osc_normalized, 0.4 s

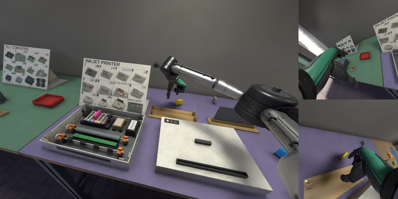R 637 -365 114, 2 0 -100, 33 -95 0, 44, tips 15 6 124, 15 87 125, 6 44 74, -10 41 66, -21 39 60. L 532 395 375, 34 1 -94, -94 -1 -34, 96, tips 15 12 123, 21 -106 124, 4 -106 125, -13 -107 122, -28 -104 102. Base. Camera 170 -30 439, 77 -30 -56, -32 -94 6

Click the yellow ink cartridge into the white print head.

[0.146, -0.409, -0.134, 0.005, -0.001, -0.393, 0.08, 0.000, 0.000, 0.000, 0.000, 0.000, 0.000, 0.000, 0.000, 0.000, 0.000, 0.000, 0.000, 0.000, 0.000, 0.000, 0.000, 0.000, 0.000, 0.000, 0.000, 0.000, -1.00, 0.000, 0.000, 0.000, 0.000, 0.000, 0.000, 0.000, 0.000, 0.000, 0.000, 0.000, 0.000, 0.000, 0.000, 0.000, 0.000, 0.000, 0.000]
